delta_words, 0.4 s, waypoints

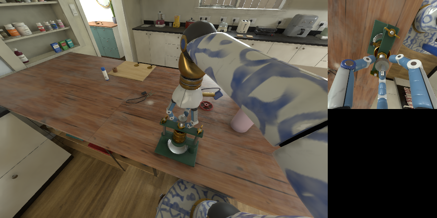R 70 323 263, -1 100 -1, -53 -1 -85, 37, tips 0 -27 146, 23 13 147, -22 13 147. Base. Head 20 46. Camera 557, 0 72 70, 100 0 0

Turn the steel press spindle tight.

R right 0 ccw 19 close 22t500508500i493496500m504498499 B500500500
